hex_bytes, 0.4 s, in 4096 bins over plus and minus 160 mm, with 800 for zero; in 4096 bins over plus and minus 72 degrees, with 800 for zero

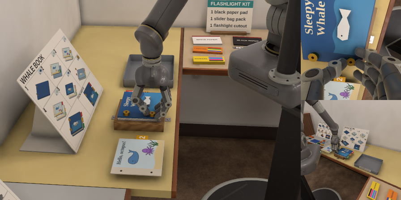R -1 727 1130, 0 100 0, 100 0 0, 17, tips 0 -20 175, 30 17 178, 0 20 178, -30 17 178. Base. Camera 804, -1 52 85, 100 1 0

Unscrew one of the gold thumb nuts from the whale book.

8078027FB80180160EFE280080F7FA8007F08018007F27F7800800800800800800
